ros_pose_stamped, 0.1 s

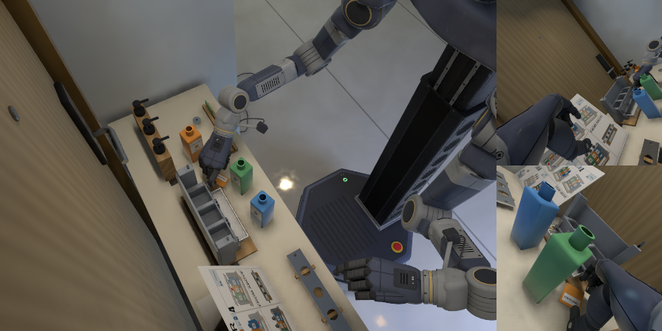R 524 -184 29, 15 12 -98, 79 58 19, 32, tips 15 14 108, 15 79 109, 6 44 74, -10 40 66, -22 39 59. L 438 264 254, 44 -37 -82, -63 53 -57, 26, tips 15 -19 124, 15 -75 125, 6 -43 74, -10 -41 66, -21 -39 60. Base. Camera 707 345 1058, -23 -44 -87, -87 49 -1
right_pose: {position: {x: 0.5235, y: -0.1835, z: 0.0287}, orientation: {x: 0.449, y: 0.888, z: 0.088, w: 0.042}}
right_gripper: {position: 0.0323}
right_thumb: {thumb_x: 0.0153, thumb_y: 0.0141, thumb_z: 0.1084}
right_index: {index_x: 0.0155, index_y: 0.0792, index_z: 0.1094}
right_middle: {middle_x: 0.0061, middle_y: 0.0436, middle_z: 0.0742}
right_ring: {ring_x: -0.0097, ring_y: 0.0404, ring_z: 0.0658}
right_little: {little_x: -0.0216, little_y: 0.0394, little_z: 0.0595}
left_pose: {position: {x: 0.4384, y: 0.2643, z: 0.2544}, orientation: {x: -0.403, y: 0.864, z: -0.273, w: 0.128}}
left_gripper: {position: 0.0258}
left_thumb: {thumb_x: 0.0151, thumb_y: -0.0186, thumb_z: 0.1244}
left_index: {index_x: 0.0149, index_y: -0.0753, index_z: 0.1254}
left_middle: {middle_x: 0.0062, middle_y: -0.0434, middle_z: 0.0744}
left_ring: {ring_x: -0.0097, ring_y: -0.0406, ring_z: 0.0662}
left_little: {little_x: -0.0212, little_y: -0.0392, little_z: 0.0599}
base: {forward: 0.0000, left: 0.0000, turn_left: 0.000}

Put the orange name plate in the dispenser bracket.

right_pose: {position: {x: 0.5229, y: -0.1836, z: 0.0232}, orientation: {x: 0.449, y: 0.888, z: 0.088, w: 0.042}}
right_gripper: {position: 0.0322}
right_thumb: {thumb_x: 0.0152, thumb_y: 0.0139, thumb_z: 0.1083}
right_index: {index_x: 0.0154, index_y: 0.0792, index_z: 0.1093}
right_middle: {middle_x: 0.0061, middle_y: 0.0436, middle_z: 0.0741}
right_ring: {ring_x: -0.0093, ring_y: 0.0400, ring_z: 0.0658}
right_little: {little_x: -0.0208, little_y: 0.0392, little_z: 0.0591}
left_pose: {position: {x: 0.4383, y: 0.2642, z: 0.2545}, orientation: {x: -0.403, y: 0.864, z: -0.273, w: 0.127}}
left_gripper: {position: 0.0259}
left_thumb: {thumb_x: 0.0152, thumb_y: -0.0184, thumb_z: 0.1244}
left_index: {index_x: 0.0144, index_y: -0.0757, index_z: 0.1252}
left_middle: {middle_x: 0.0061, middle_y: -0.0435, middle_z: 0.0748}
left_ring: {ring_x: -0.0097, ring_y: -0.0407, ring_z: 0.0661}
left_little: {little_x: -0.0210, little_y: -0.0392, little_z: 0.0602}
base: {forward: 0.0001, left: 0.0000, turn_left: 0.000}
